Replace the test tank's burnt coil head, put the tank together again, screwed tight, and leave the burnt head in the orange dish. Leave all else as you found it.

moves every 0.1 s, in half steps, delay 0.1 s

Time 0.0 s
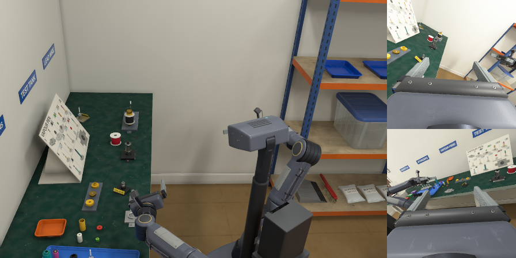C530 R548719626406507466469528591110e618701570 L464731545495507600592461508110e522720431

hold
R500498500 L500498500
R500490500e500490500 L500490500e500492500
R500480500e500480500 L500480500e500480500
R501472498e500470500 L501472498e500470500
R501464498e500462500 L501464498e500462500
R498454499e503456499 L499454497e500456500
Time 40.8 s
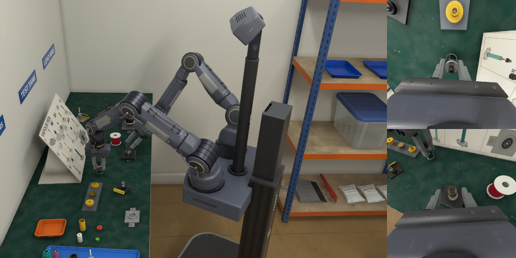C530 R427769672436566462449500586050e505663700 L398776631500600500400500504031e447669593

R492512492
R498506496
hold
hold
R502498500
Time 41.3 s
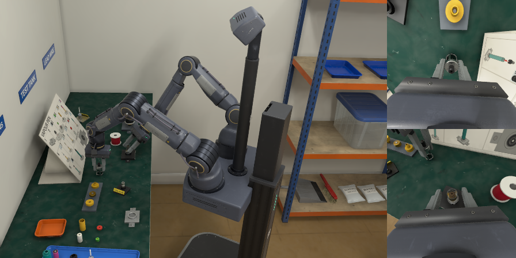C530 R425773671436566462449500586050e502666699 L398777631500600500400500504031e447670593

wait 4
R504498500
hold
hold
R502498498
hold
hold
R502498502
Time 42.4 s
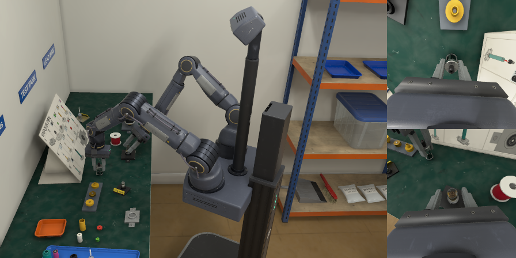C530 R425772671436566462449500586050e502666699 L398777631500600500400500504031e447670593

R504498504500500500468 L502500500500500500519
hold
hold
hold
hold
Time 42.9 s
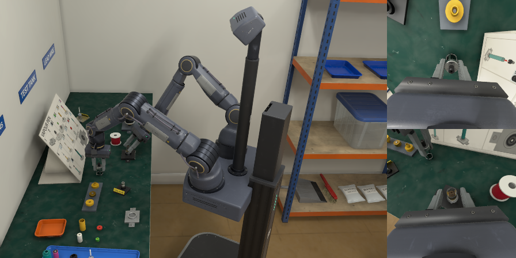C530 R425772671436566462449500586037e503666699 L398778631500600500400500504036e447670593

hold
hold
hold
R502498500500500500494
hold
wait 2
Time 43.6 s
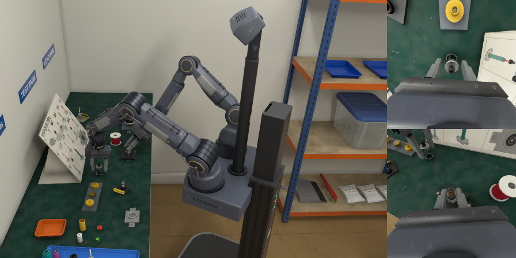C530 R425772671436566462449500586024e503666699 L398778631500600500400500504050e447670593

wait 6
R502484498
R502468498
R502454498 L504498500
R504452500 L504496500
R504440500 L502482500
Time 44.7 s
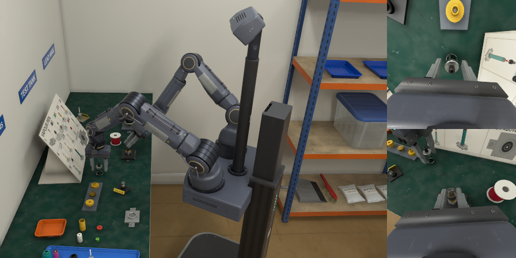C530 R425766671436566462449500586024e505662699 L398778631500600500400500504050e447670593

R502428500 L502466500500504500500
R502412504498504500500 L502444500500518500500
R502406514496510496500 L502430500500536500500
R505418542496518494500 L502428502500560500500
R504432572496526494500 L506434506500582500500
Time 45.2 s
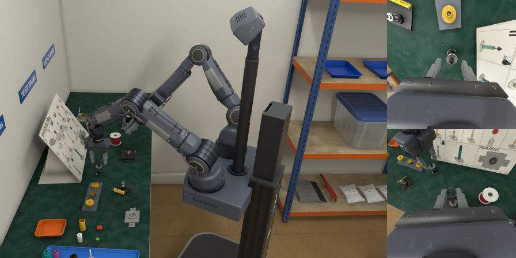C530 R425746673435567463453502588024e515649693 L398766631500600500402500521050e449665590

R504456600496534494500 L518450522500596500500
R507474614494540492500 L531462541500602500482
R507488624494544494500e504496500 L547474563500606500500
R507496624494544496500e498504506 L558484579500606500500
R507500622498538500500e496508516 L562492585500604500500
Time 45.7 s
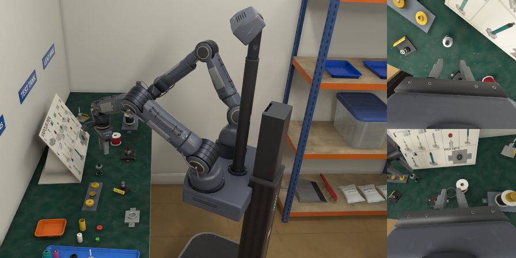C530 R426738700430569482483509598024e521643690 L405755641500600500452500588035e451661587

R509500626502534504500e499512524 L562496587500606500500
R509498616508526506500e499514526 L560496583500604500500
R506496604512520506500e499516526 L562498581500604500500
R506496578514512504500e498512522 L556500575500600500500
R505496554512506504500 L550504567500594498500
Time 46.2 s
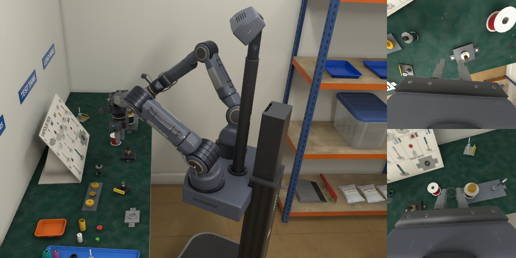C530 R428738730426567503508504600024e521646695 L421755663500600499543501590032e451665596

R503498526 L535510547502576498500
R502498508502502500500 L525518529502556500500
L510526512502532500500
L506530504
L500526498500502500500
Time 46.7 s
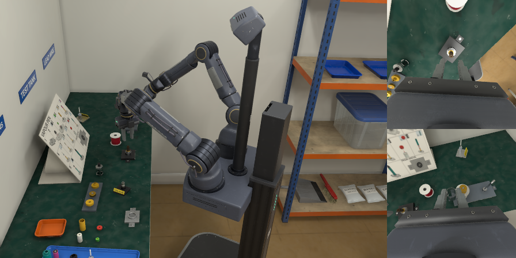C530 R428737735426566508510500599024e521647697 L427759672500600500582500557032e450671603

L500518498
hold
L502502496
hold
L502498498
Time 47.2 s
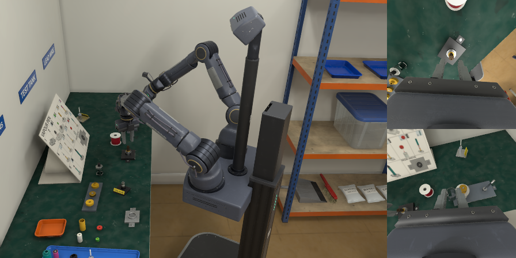C530 R428737735426566507510500599024e521647697 L427763672500600500582500557032e450673604

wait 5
R500498496
hold
hold
hold
L500516498
L500532498
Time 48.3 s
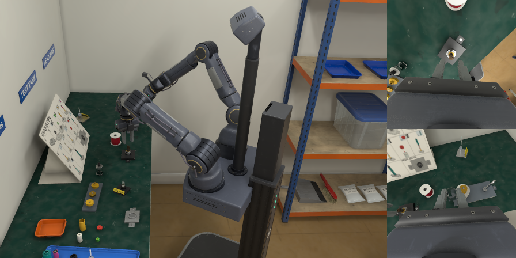C530 R428737735426566507510500599024e521647697 L427763672500600500582500557032e450673604

L500544498
L500542498
L502534498
L502520498
L502508498
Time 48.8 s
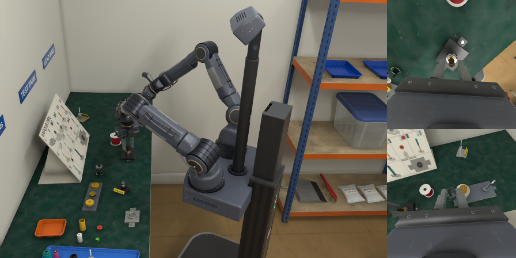C530 R428737735426566507510500599024e521647697 L427773672500600500582500557032e448677606

hold
hold
L500498500500500500468
hold
hold
hold
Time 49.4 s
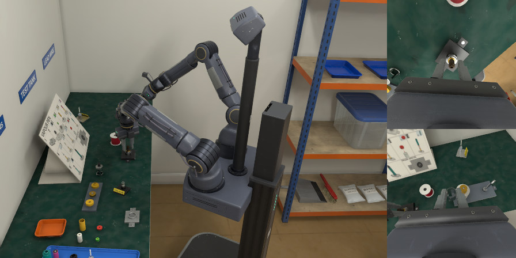C530 R428737735426566507510500599024e521647697 L427774672500600500582500557030e448678606

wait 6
L500498496
hold
hold
L500498496500486502500
L500498496500470502500
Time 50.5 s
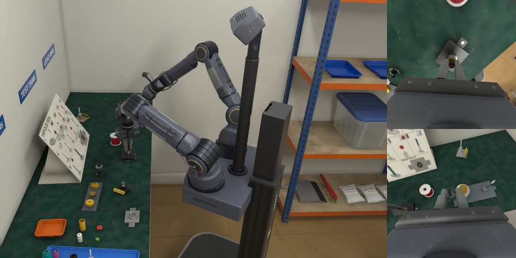C530 R428737735426566507510500599024e521647697 L427774672500600500582500557014e448678606

L500498496500452500500
L500498496500434500500
L500498496500412500500
L500498496500394500500
L500498496500386500500
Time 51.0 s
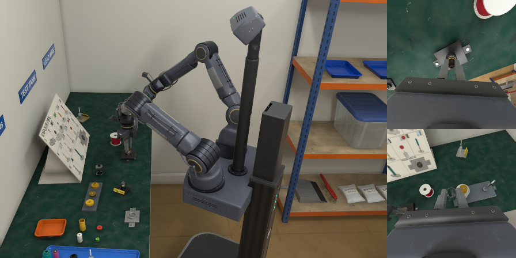C530 R428737735426566507510500599024e521647697 L427773672500600500539500592014e450676608

L500498496500382500500
L500498496500380500500
L500498496500382500500
L500498496500382500500
L500498496500384500500
